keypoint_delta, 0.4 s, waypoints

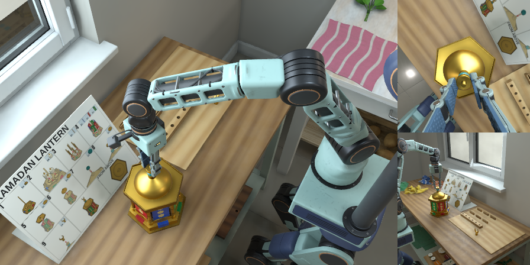R -125 987 602, 0 100 -1, -69 1 73, 29. Base. Camera 1242, 1 81 59, 100 -1 0

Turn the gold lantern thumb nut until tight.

R499500500477500520524500484 B500500500
